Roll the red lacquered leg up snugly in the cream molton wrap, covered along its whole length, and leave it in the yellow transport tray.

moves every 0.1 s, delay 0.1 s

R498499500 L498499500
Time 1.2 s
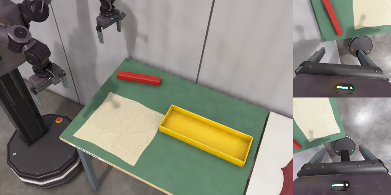C550 R414715428500600500434500425110e335616427 L462720528500600500434500425110e407632577

B502498500
B506492500
B513485500
B519477500
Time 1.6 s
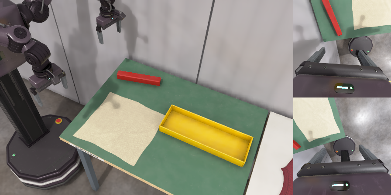C550 R414714426500600499434499425110e335616425 L462720526500600500434499425110e407632575

R499501495 B525470500
B530464501
B534459501
B537455501
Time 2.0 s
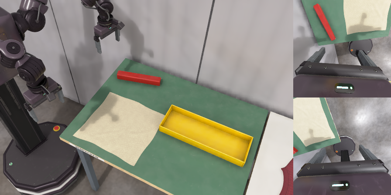C550 R414715407500600500434500425110e335616408 L461720507500600500434500425110e407632559

B540452500
B542450500
B542449501
B542449501
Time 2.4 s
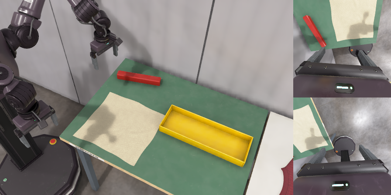C550 R413715379500600500434500424110e335616381 L461720479500600500434500424110e406632532

B541450500
B539453500
B537456501
B533461501
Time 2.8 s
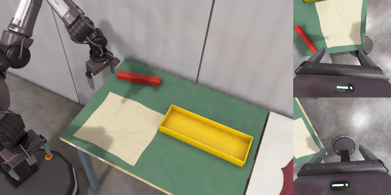C550 R412715350500600500435500424110e334616352 L460720451500600500435500424110e404632503

B528466500
B523472500
B517479500
B511487500
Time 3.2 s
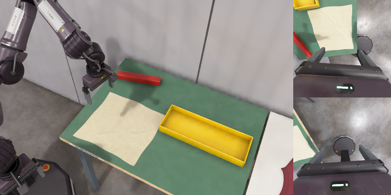C550 R412715332500600500435500424110e334616332 L460720432500600500435500424110e404632483

B505494500
B502498503
B503499508
B507498513
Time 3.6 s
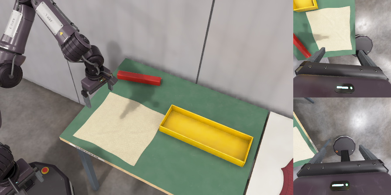C550 R413714330500600500435500424110e334616327 L459720430500600500435500424110e403632479

B512496519
B515494525
B518492531
B521491537
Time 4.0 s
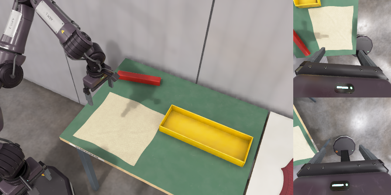C550 R420715330500600500440500420110e341616323 L460720433500600500440500420110e402632478

B524491542
B527490547
B530489552
B533489557
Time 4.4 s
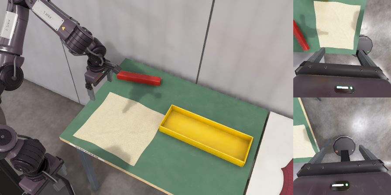C550 R434714333500600500452500412110e356616316 L460720441500600500452500412110e396632478

B535488561
B538487565
B540486568
B541486571
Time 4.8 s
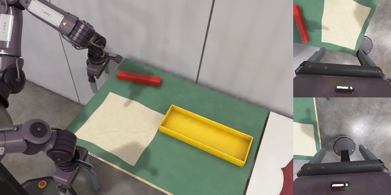C550 R454715341500600500470500405110e380616309 L458720452500600500470500405110e389632475

B543485575
B545485577
B546485579
B547484581
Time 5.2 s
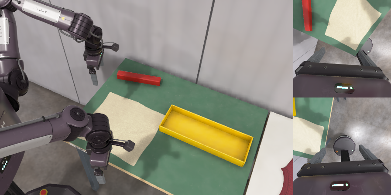C550 R475714355500600500493500400110e410616307 L454720464500600500493500400110e381632471

B547484582
B548484583
B549484584
B548484583
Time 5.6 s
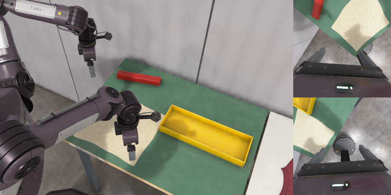C550 R494714376500600500518500402110e443616313 L445720476500600500518500402110e373632464

B548484582
B547484581
B546485580
B545485578
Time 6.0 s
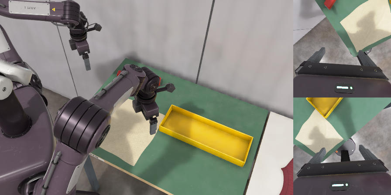C550 R507715401500600500543500410110e473616326 L435720485500600500543500410110e368632455

B545485576
B543485574
B541486571
B538487567
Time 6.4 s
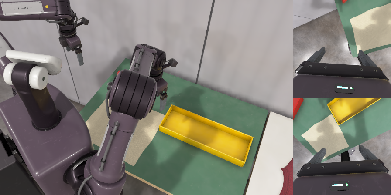C550 R513715426500600500563500422110e498616346 L423720491500600500563500422110e365632446

B536487563
B534488559
B531489554
B529489549
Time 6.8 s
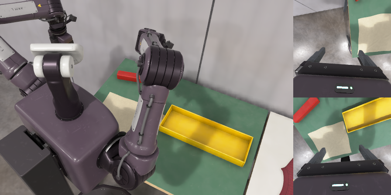C550 R513714447500600500576500436110e514616366 L412720493500600500576500436110e364632438

B526490545
B523492540
B519493534
B516494528
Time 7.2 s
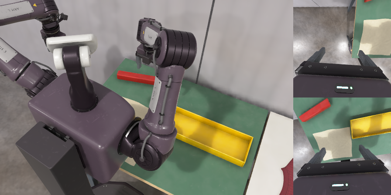C550 R511715461500600500584500446110e523616383 L405720494500600500584500446110e364632432

B513495523
B509496517
B506497510
B503499504
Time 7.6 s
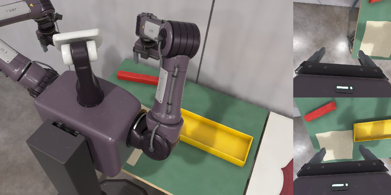C550 R509715468500600500588500452110e527616391 L401720494500600500588500452110e365632429

hold
hold
R504503496500510500497 L503506496500500496500
R509507495500521500492 L507513494499499491500
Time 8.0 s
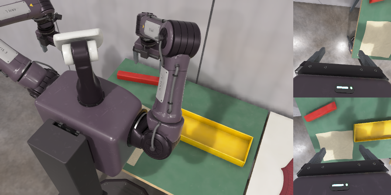C550 R509715468500600500587500450110e527616392 L401720494501600500588499452110e365632429

R512510494500529500500 L511519492499499487500
R514511492500535500487e526510507 L514524491499499486497
R515511491501537500500e535515509 L516526490498500485500
R516512491500537500483e531516507 L519526490498501485495
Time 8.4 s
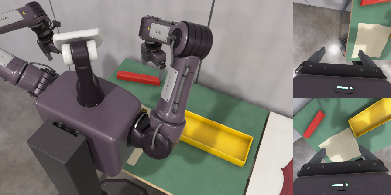C550 R514719466500600500554500416110e536619394 L406730490521598497586481454110e357641427

R516512491500538500500 L522528490498501487500
R514512492500537500489 L525529490498502488500
R514512492500537500500 L527529490497503488500
R515512492500537500495 L530528490497504489500
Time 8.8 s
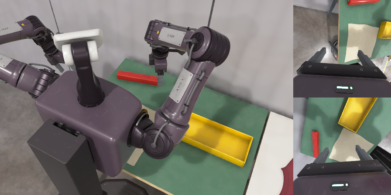C550 R521725463499600500499500400088e548625395 L416743486540591492579462453105e352651428

R515512492500537500500 L534527491498506491500
R515512491500537500495 L537525491498507492497
R515512491500538500500 L538520491498507493500
R515512491500538500495 L540515491499509493496
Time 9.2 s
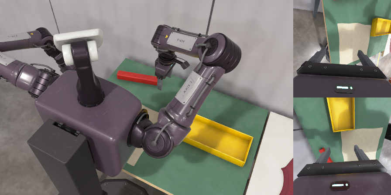C550 R527731459499600500444499417078e557630395 L432755483551584484568449448105e351662438

R514512491500537500500e514510499 L541510491499510494500
R514512492500537500495e512510499 L541506493499510496500
R514512492500537500500 L540505495500511497500
R515512491500537499496 L540504496501512498497
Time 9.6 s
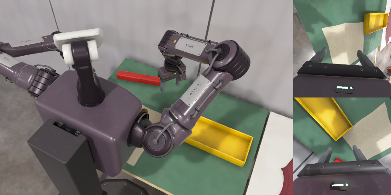C550 R534736456499600500408499461068e564635393 L450759480555580474555443439101e354680450

R515512491500537499500 L540504497502513499500
R515512491500538500495 L538504498503514500500e539542531
R515512492501538500500 L536505500504514501500e542525532
R515512491501537500495 L533505504505515502500e543511532
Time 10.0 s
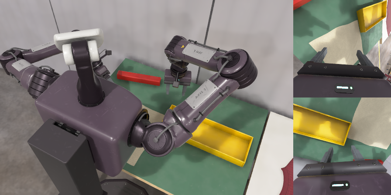C550 R540742453500600500402500519059e571642391 L467762479550580466540444427098e367703463

R514512491500537500500 L530506508506515503500e544502531
R514512491500537500495 L527506511507515504496e545495529
R515512492500537500500 L524507515509516505500e545490526
R515512492500537500495 L522508519510516505495e546484524
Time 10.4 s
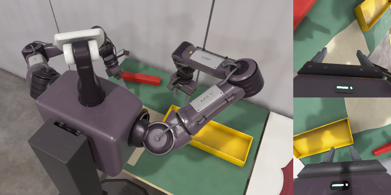C550 R547748450500600501428500569049e577647388 L480765484537585463524453415098e386704476

R514512491500538500500 L519509525511516506500e545478520
R514511491500538500495 L515509529512515507500e546475517
R514512492500537500500 L513510534514515507500e546472513
R514512492500537500496 L512512539515516507500e549470509
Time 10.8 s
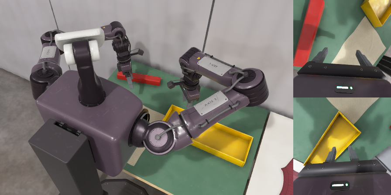C550 R553753446500600500478500598039e581653384 L488769496520594471505470405093e406695485

R514512492500537500500 L511513544516516508500e552471503
R513511492500536500497 L510513547517515508497e553476500
R511509493500530500500 L508510541515512507500e545488496
R508507494500523500500 L505507531512509505500e533496496
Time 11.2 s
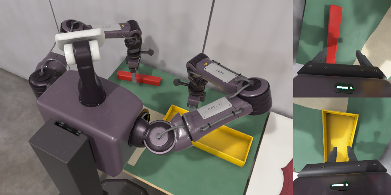C550 R560759443500600500533500594032e585659380 L493775516504600492483492402093e427683486

R504503496500513500500 L502504516507505503500e519501497
Re499501503
L498500498e504503499
L498500498500500499500
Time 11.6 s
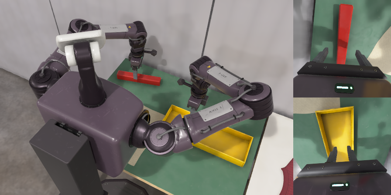C550 R562760442500600500548500588032e586661378 L495776522499600500477500403090e436681485

hold
R499499500
hold
hold
L499499499
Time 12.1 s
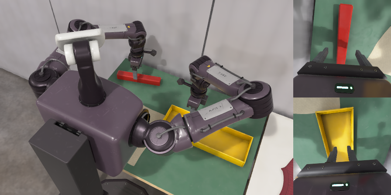C550 R561760442500600500548500588032e586661378 L495777522500600500477500403090e435682485

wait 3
R499499499 L498500498
hold
L498499498
R498499499
hold
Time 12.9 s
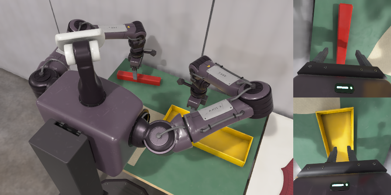C550 R561760442500600500548500588032e586661378 L494777522500600500477500403090e435682485

R499499499
L500504498500500500497
L501512498
L502519498
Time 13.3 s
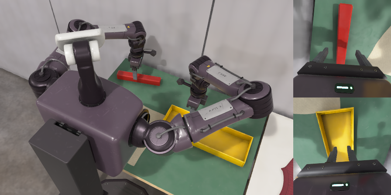C550 R561760442500600500548500588032e586661378 L494777522500600500477500403090e435682485

L502524498
L501523498501500500485
L499517499
L499510499
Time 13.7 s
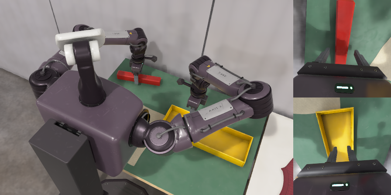C550 R561760442500600500548500588032e586661378 L496787521499600500477500403073e438688484

L499504498
hold
hold
hold
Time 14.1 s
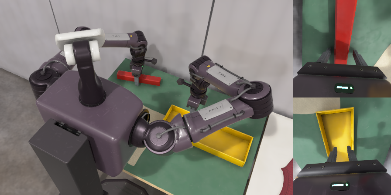C550 R561760442500600500548500588032e586661378 L496790521500600500477500403072e439690484

hold
L499498500
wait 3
L499499499500500500460
L499499499500500500460
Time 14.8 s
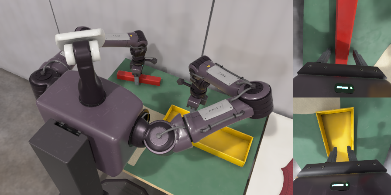C550 R561760442500600500548500588032e586661378 L496790522500600500477500403072e439690484

L498500499500500500460
hold
L499499499500500500460
L499499498500500500460
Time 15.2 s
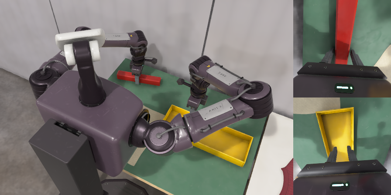C550 R561760442500600500548500588032e586661378 L496790522500600500477500403048e439690484

L499499498500500499460
hold
L499491499
L499477499
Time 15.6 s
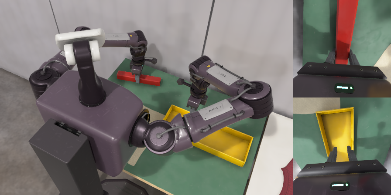C550 R561760442500600500548500588032e586661378 L496790521500600500477500403040e439690484

L501464493500501500500
L504457482500503500500
L509463469500505500500e495475501
L512479457499506500500e501478499
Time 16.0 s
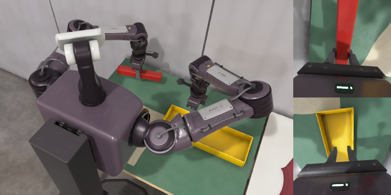C550 R561760442500600500548500588032e586661378 L498774517501600501474501403040e434682485

L515492450499508500500
R500500499 L517497449500509500500
L517498449500508500500e515494496
R499499499 L516499448499508500500e517491495
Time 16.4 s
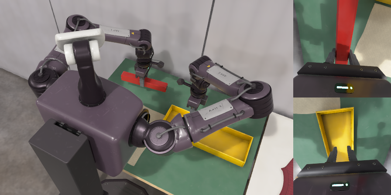C550 R561760442500600500548500588032e586661378 L504771495500600500463500407040e435676485

L514498453499508500500e517495495
L511499462500506500500e514499496
L507499476500504500500
L502499490
